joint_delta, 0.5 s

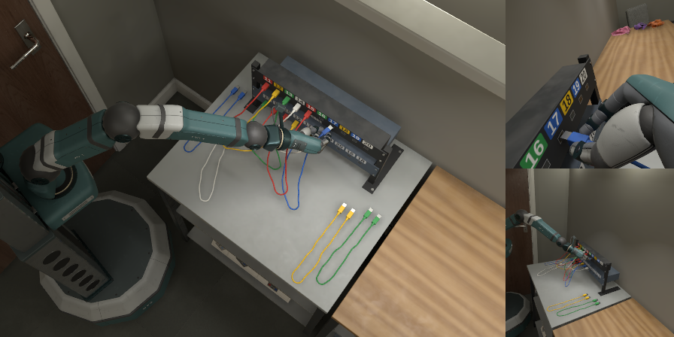R joints 36 48 72 -4 67, 736 -452 1011, 83 8 -56, 11 -99 1, 3, tips 16 34 124, 16 59 126, 6 45 62. Torso joints 573. Base. Camera 111 -866 2480, 25 29 -92, 75 -67 -1

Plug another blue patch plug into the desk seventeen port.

R496507488506502497t502507498i501492498m500500500 B500500500
